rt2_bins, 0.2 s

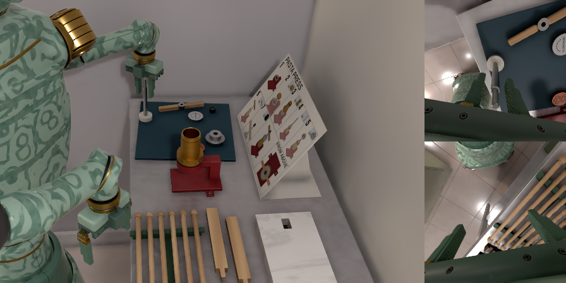R 348 15 149, 0 0 -100, 0 100 0, 110. L 17 561 119, 0 0 -100, 99 15 0, 34. Base. Camera 884 -502 1039, -38 67 -63, 84 54 7

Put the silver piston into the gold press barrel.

0 128 128 128 128 128 128 0 128 128 123 128 128 128 175 128 128 128
